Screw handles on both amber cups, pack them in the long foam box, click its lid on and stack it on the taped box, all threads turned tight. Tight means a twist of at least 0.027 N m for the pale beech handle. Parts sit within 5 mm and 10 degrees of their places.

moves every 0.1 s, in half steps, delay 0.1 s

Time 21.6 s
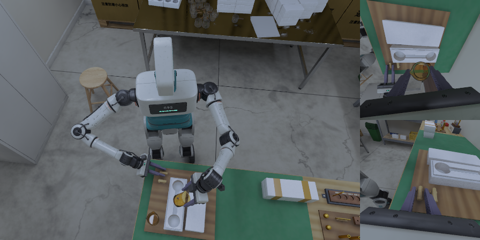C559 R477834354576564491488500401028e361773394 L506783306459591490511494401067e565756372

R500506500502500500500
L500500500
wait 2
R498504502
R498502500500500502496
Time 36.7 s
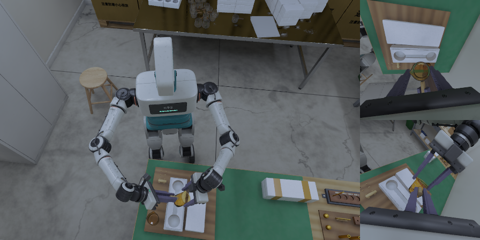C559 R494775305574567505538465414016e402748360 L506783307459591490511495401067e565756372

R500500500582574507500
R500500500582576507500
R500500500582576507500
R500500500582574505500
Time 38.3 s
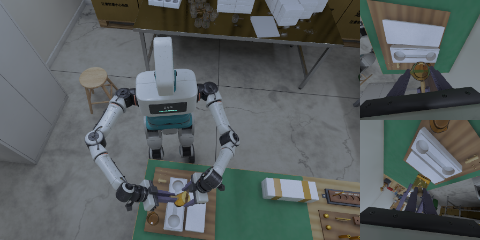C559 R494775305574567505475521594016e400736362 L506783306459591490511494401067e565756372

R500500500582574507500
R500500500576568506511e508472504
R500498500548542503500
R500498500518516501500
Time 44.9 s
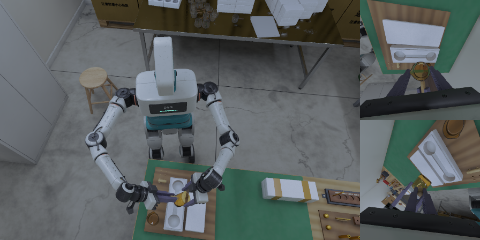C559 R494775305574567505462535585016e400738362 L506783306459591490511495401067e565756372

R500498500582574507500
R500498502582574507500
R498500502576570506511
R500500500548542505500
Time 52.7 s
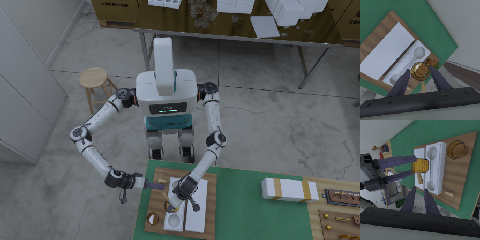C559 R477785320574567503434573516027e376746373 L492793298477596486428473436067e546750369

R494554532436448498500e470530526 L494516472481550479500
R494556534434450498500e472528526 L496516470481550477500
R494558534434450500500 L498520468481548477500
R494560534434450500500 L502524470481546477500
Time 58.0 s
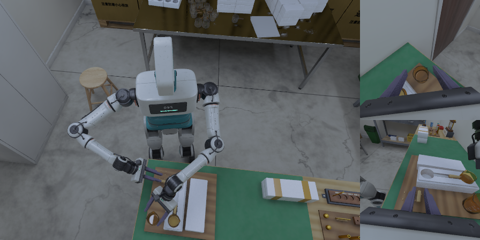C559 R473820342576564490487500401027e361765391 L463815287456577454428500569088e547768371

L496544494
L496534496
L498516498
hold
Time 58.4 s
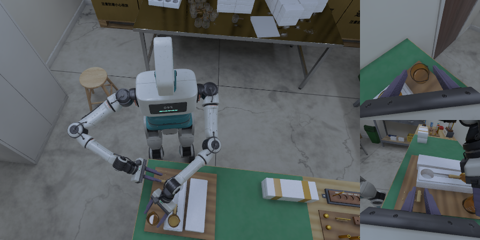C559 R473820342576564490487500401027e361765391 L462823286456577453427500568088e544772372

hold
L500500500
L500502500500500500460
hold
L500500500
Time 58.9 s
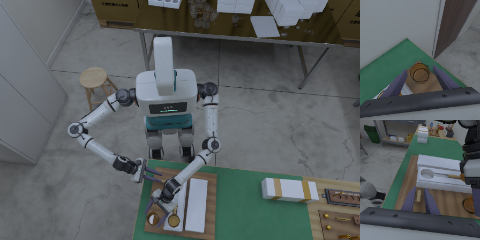C559 R473820342576564490487500401027e361765391 L462823286456577453427500568088e543772373

hold
hold
hold
L500496500
L500474500
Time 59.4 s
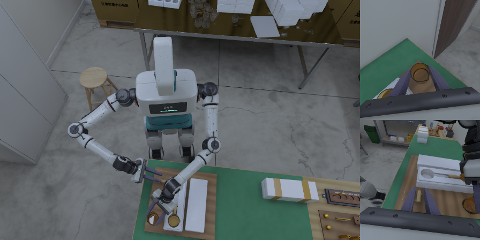C559 R473820342576564490487500401027e361765391 L462823286456577453427500568060e543772373

L502450504504498502500
L509430521514496507500
L516420541522492509500
L529422558529490512500
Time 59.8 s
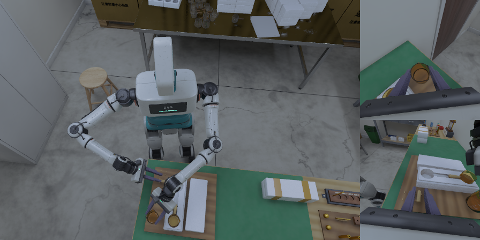C559 R473820342576564490487500401027e361765391 L463814288455578456426495567060e546768371

L538432568533490514500
L544436569533488514500
L544440567531488514500
L541444556525492511500
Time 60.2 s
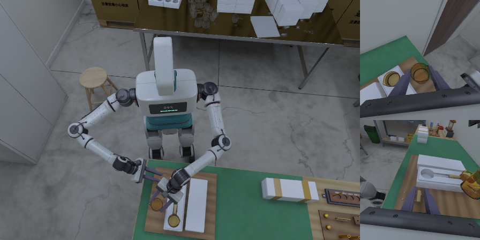C559 R473820342576564490487500401027e361765391 L471798301451581469422474557060e557764372

L535450546522494507500
L528456534516496505500
L521464523510496505500
L511480513506498502500
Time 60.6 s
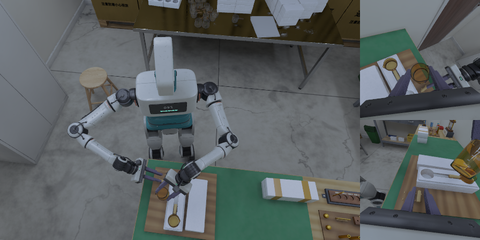C559 R473820342576564490487500401027e361765391 L478787312447582479421461547060e565761373

hold
hold
hold
R504526498
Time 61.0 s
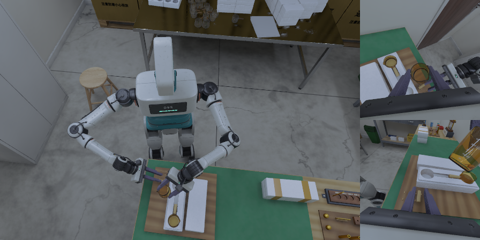C559 R473820342576564490487500401027e361765391 L480785313446582481421459546060e566760373

R508552498
R510558499
R508550496498500502500
R506538498e511510491
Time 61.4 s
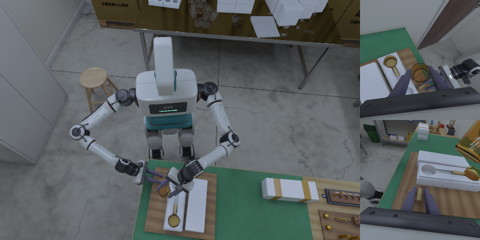C559 R474828341576564490487501401027e363768390 L480785313446582481421459546060e566760373

R506526500500500500500e506504492
hold
R500504500
hold
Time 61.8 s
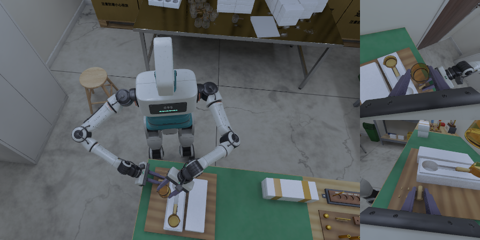C559 R476834341576564490487500401027e364770388 L480785313446582481421459546060e566760373

hold
R498502502
R500500502500500502496
hold
R500500500
R498500500500500500496
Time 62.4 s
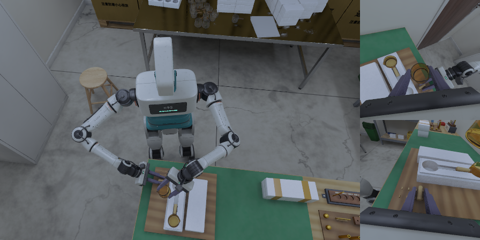C559 R476834341576564490487500401023e364770388 L480785313446582481421459546060e566760373

hold
R500500500500500500496
hold
R500500500500500500496
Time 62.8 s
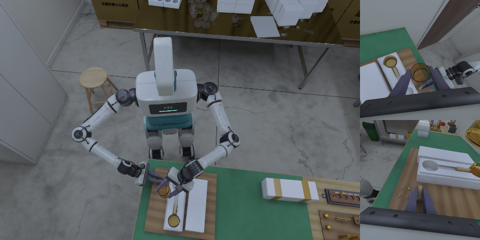C559 R475834341576564490487500401016e364770388 L480785313446582481421459546060e566760373

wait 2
R500496498
R500480496498498500500
R496460492492498502500
R485442477478494503500
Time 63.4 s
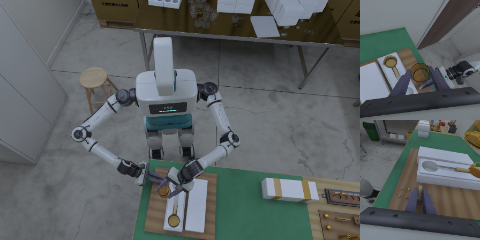C559 R475832341576564490488499401015e364769388 L480785313446582481421459546060e566760373

R472428462462488504500
R461422452454484505500
R457420447452484507500
R457420445450484507500
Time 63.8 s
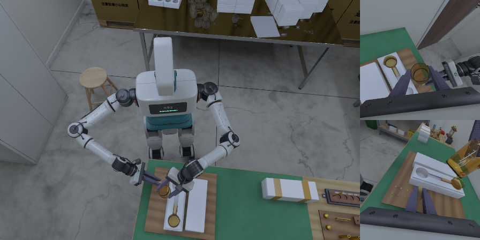C559 R470818333575563480495474404015e360764392 L480785313446582481421459546060e566760373

R459420448448482507500
R463418450446482507500
R467418452446482507500
R478424459448484505500
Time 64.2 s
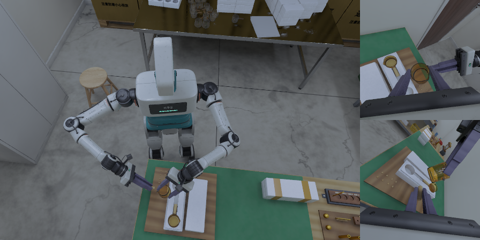C559 R461800322575556466510439421015e356759397 L480785313446582481421459546060e566760373

R492432465450484505500
R511446477456486505500
R527462486466490504500e505496490
R534482494480494501500
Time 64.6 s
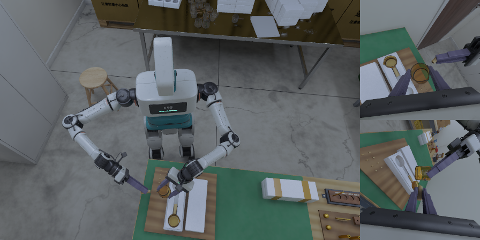C559 R459785315578545456521416451015e354758398 L480785313446582481421459546060e566760373

R532498500
R520504503
R506502502500500500500
hold
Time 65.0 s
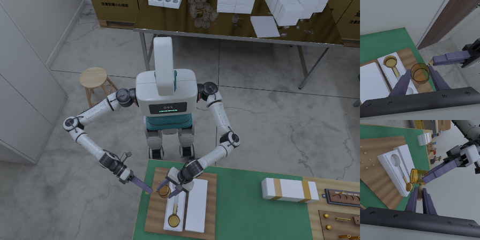C559 R465783314579541454523412459015e356758395 L480785313446582481421459546060e566760373

R500500500
hold
R502502500
R504504500
hold
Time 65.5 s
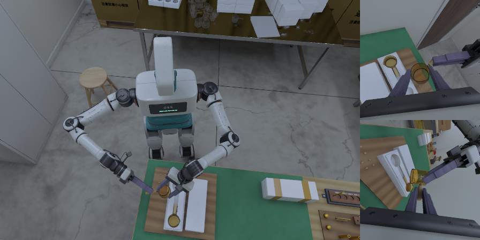C559 R465783314579541454523412459015e356758395 L480785313446582481421459546060e566760373

hold
hold
R504502500500498498500
R510502501502498498500
R508500500516502501500
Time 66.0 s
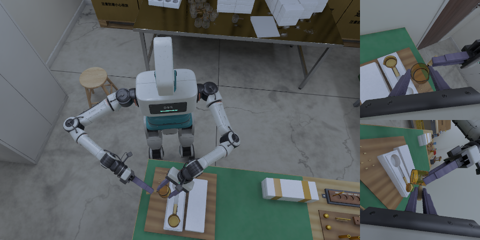C559 R466784314579541455523412459015e357759395 L480785313446582481421459546060e566760373

R502500500530506506500
R502500500536506504500
R500500498532506504500
R496500498520504501500
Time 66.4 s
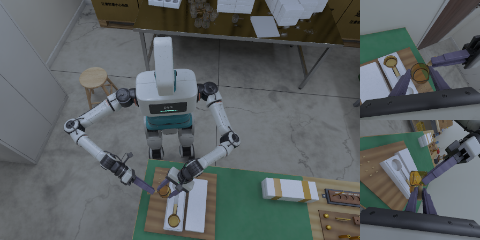C559 R467784314577551461523421443015e359757391 L480785313446582481421459545060e566760373

R494498500
R494500500
R496500498
hold
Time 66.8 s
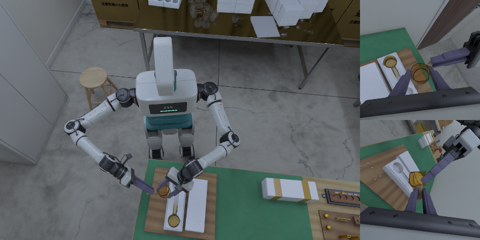C559 R466784314576554465522427436015e360756389 L479785313446582481421459546060e566760373

hold
R500500498
R502500498500500502512
R502500500
hold
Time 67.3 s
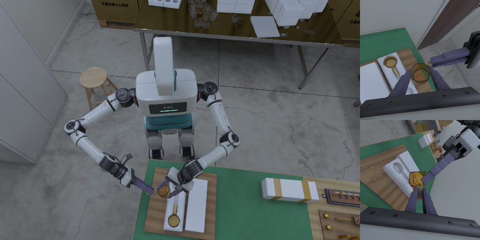C559 R466784314576555465523427435015e361756389 L480785313446582481421459545060e566760373

hold
hold
hold
R502502500500498496500
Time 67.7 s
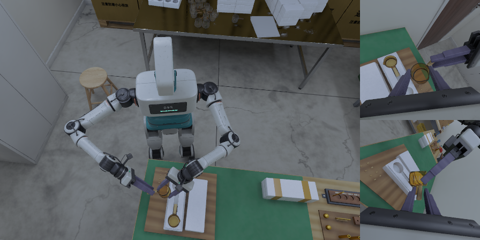C559 R466784314576555465523427436027e361756389 L480785313446582481421459546060e566760373

R502504500507482484500
R500504498512464471500
R502500496512456461500
R502498498512456459500
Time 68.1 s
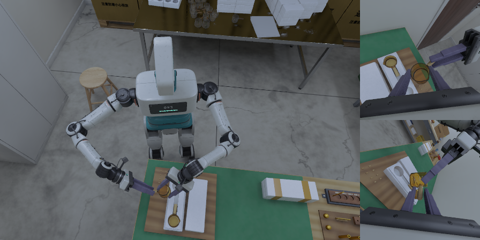C559 R467784314585548478524428435027e363761387 L480785313446582481421459546060e566760373

R500496500512458461500
R498498500510462467483
R498500500505478480500
R498500500502494494500
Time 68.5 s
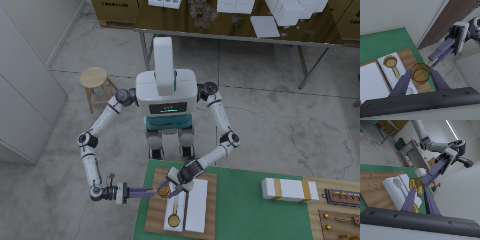C559 R466784314597521511523427436027e376772377 L480785313446582481421459546060e566760373

hold
hold
R500502498500500500500
R500500498508502500494
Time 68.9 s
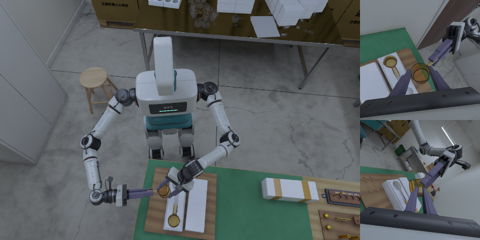C559 R466784314597518514523427436016e378773376 L480785313446582481421459546060e566760373

R500500500546508507500
R498500500585516513500
R498500500603520516500e490476497
R500500500607520516500
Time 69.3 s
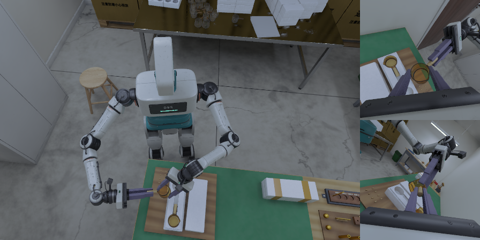C559 R466784314597518514521453414016e378772376 L480785313446582481421459545060e566760373

R500500500607520516500
R500500500607520516500
R498500500607520514500
R498500500607520514500e494478500
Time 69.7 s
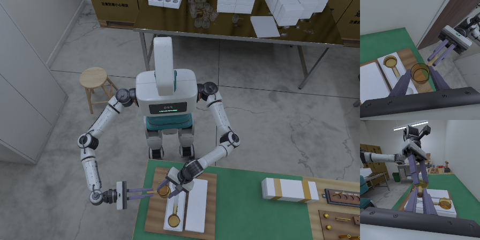C559 R466784314597518514508533406016e377767375 L480785313446582481421459545060e566760373

R500500498607520516500
R500500498607520516500
R500500500607520516500
R498500500609520516500
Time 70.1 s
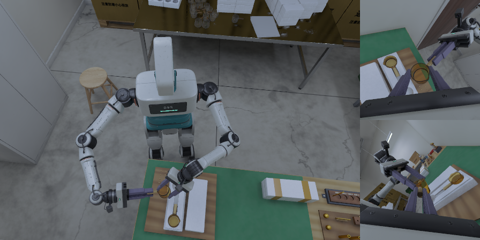C559 R466784314597518514490591459016e376763375 L480785313446582481421459545060e566760373

R498500500609520516500
R500500500607520516500e498472496
R500500500607520516500
R498500500607520516500
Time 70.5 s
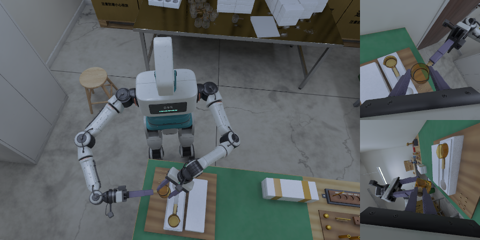C559 R466784314597517514478589540016e376759374 L480785313446582481421459545060e566760373

R498500500607520516500
R498500500607520516500
R500500500607518516500
R500500500607518516500
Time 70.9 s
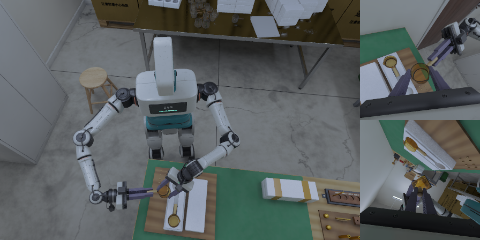C559 R466784314598518513482529594016e376755373 L480785313446582481421459546060e566760373

R500500500609520516500e506474492
R498500500609520516500 L502498500500502500500
R498500500607520516500
R498500500607520514500
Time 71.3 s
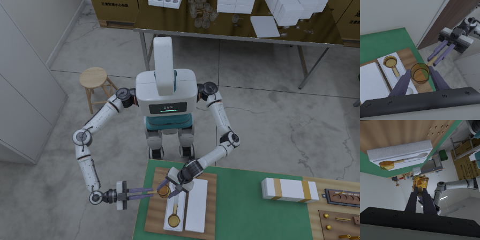C559 R466784314597518514497449586016e377750372 L480785313446582481421459546060e566760373

R498500500607520514500
R498500500599518514511
R498500500562510510500e508482496
R498500500522504503500
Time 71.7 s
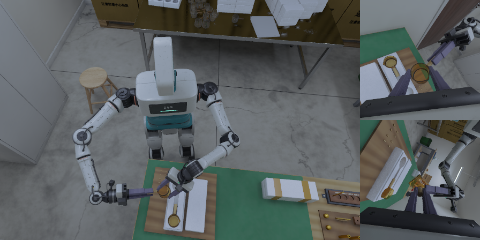C559 R466784314597518513514404524016e378746372 L480785313446582481421459546060e566760373

hold
hold
hold
R502502500492498500500
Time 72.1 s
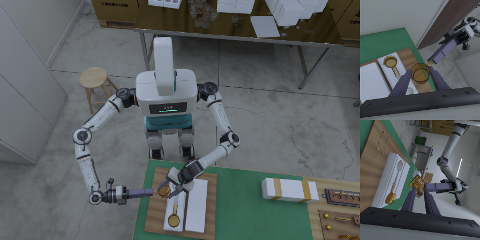C559 R466784314597518513516402514027e378745371 L480785313446582481421459546060e566760373

R502502500456490493500
R500500500414484489500 L498500502
R500500500395482486500
R500500502393480484500
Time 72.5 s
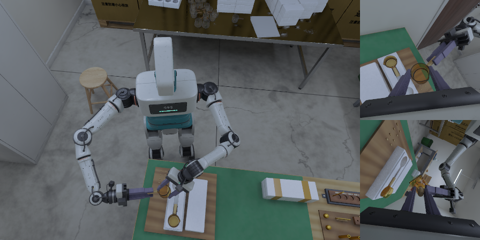C559 R466784313597518514510412546027e378747372 L480785313446582481421459546060e566760373

R500500500393480484500
R500500498393480486500e496512506
R500500500393480486500
R500500500393480486500
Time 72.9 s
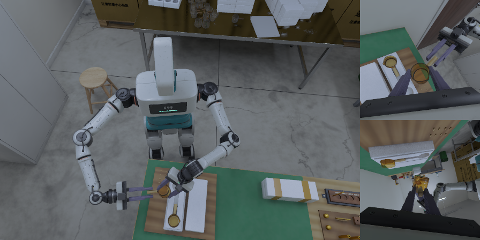C559 R466784314597518514492473596027e376751373 L480785313446582481421459546060e566760373

R500500500393480484500
R500500500391480484500
R500500500391480484500
R500500500393480486500e498514504
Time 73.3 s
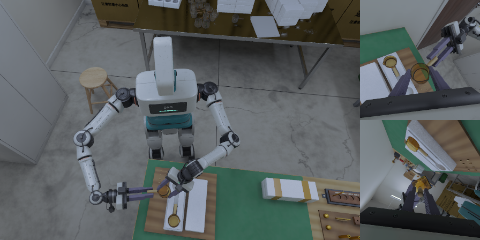C559 R466784314597518514479552583027e376756373 L480785313446582481421459546060e566760373

R500500500393480486500
R500498500393480484500
R500500502393480484500
R500500500393480484500
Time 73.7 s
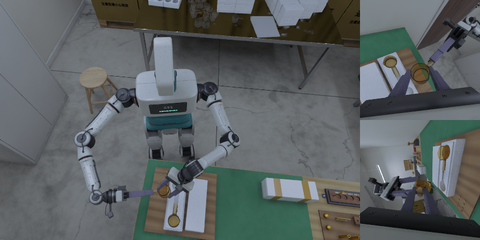C559 R466784313597518514480597515027e376760374 L480785313446582481421459546060e566760373

R500500500393480484500e502514502
R500500500393480484500
R500500500393480486500
R500500500393480486500
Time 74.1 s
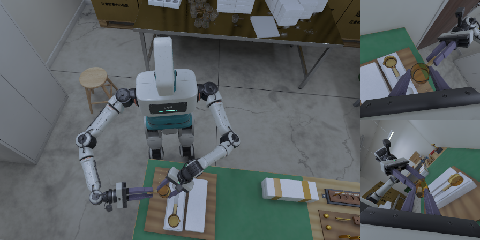C559 R466784314597518514495578438027e376764375 L480785313446582481421459546060e566760373

R502500500393480484500
R502500500391480484500
R500500500391480484500e504514502
R498500500393480486500
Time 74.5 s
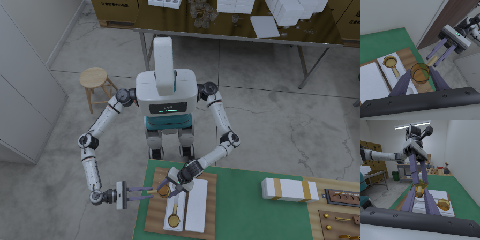C559 R466784313597518513512507401027e377769376 L480785313446582481421459546060e566760373

R500500500393480486500
R500500502393480486500
R500500502393478484500
R500500500401480486500
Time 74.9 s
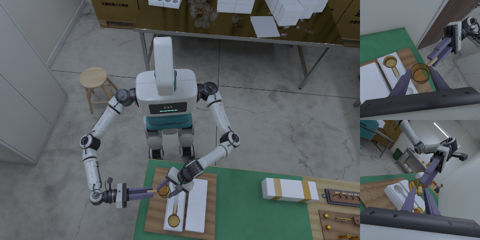C559 R466784314597518513522432430027e378773376 L480785313446582481421459546060e566760373

R500500498438488492500
R502500500476496497500
hold
hold
